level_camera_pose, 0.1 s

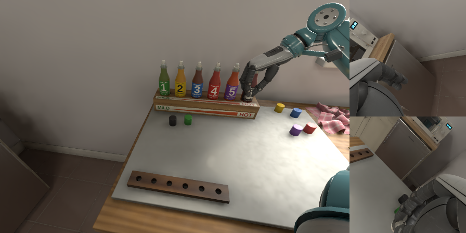R 241 243 430, -11 99 -1, -99 -11 6, 1, tips 15 38 124, 25 56 125, 6 52 125. L -486 124 -90, 0 100 0, 58 0 -81, 96, tips 15 12 123, 21 -106 124, 4 -106 125. Base. Head -36 39. Camera 446, 0 63 78, 100 0 0
R560561357489599499401489506001t500500500i500500500m500500500 L379531227500600500558500419096t500500500i500500500m500500500 B500500500 E500500

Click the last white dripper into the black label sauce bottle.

R566555369490599503404490527000t501509497i498493497m500496498
